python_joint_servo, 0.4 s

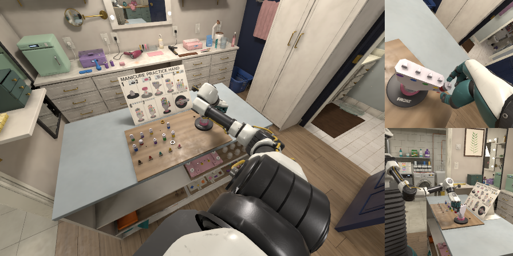R joints 6 54 93 17 -101 91, 365 -619 130, -3 0 -100, -8 -100 0, 18, tips 16 24 124, 15 70 125, 7 43 70, -10 41 61, -22 40 56. Torso joints 375. Base. Head -48 46. Camera 55 -66 677, 45 -51 -73, -74 -67 1
arm.servo_j([0.108, 0.937, 1.617, 0.289, -1.755, 1.582])
arm.gripper.move(0.018)
arm.move_thumb(0.016, 0.024, 0.124)
arm.move_index(0.015, 0.070, 0.125)
arm.move_middle(0.007, 0.043, 0.070)
arm.move_ring(-0.010, 0.041, 0.061)
arm.move_little(-0.022, 0.040, 0.056)
torso.move(0.375)
base.move(0.000, 0.000, 0.000)
head.move(-0.836, 0.799)

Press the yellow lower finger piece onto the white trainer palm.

arm.servo_j([0.064, 1.059, 1.729, 0.419, -1.760, 1.579])
arm.gripper.move(0.017)
arm.move_middle(0.007, 0.043, 0.074)
arm.move_ring(-0.010, 0.041, 0.065)
arm.move_little(-0.021, 0.039, 0.059)
head.move(-0.833, 0.799)
